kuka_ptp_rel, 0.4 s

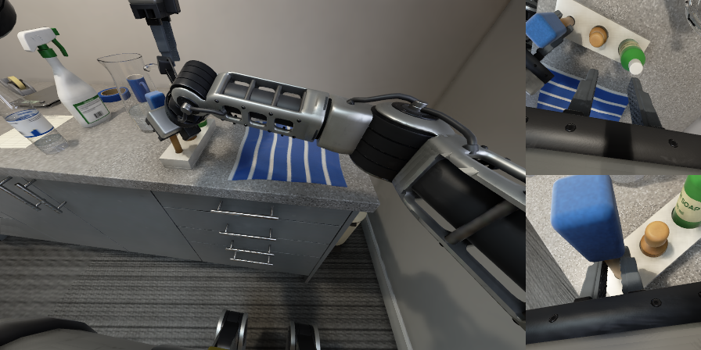R joints 86 -14 -82 70 -118 51 -150, 465 290 392, 38 67 -64, 87 -50 -1, 16. L joints 121 23 -116 36 -63 105 -66, 570 290 525, 1 0 -100, 97 23 1, 37. Torso joints 372. Base. Head 8 46. Camera 119 11 630, 69 10 -72, 14 -99 0

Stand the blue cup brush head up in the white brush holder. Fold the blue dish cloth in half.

R: PTP_REL {A1 -0.90, A2 0.06, A3 -0.88, A4 0.05, A5 -0.87, A6 -0.87, A7 0.44}
R: GRIP(0.0)
L: PTP_REL {A1 -0.32, A2 -0.63, A3 0.00, A4 -1.27, A5 0.04, A6 0.66, A7 -0.57}
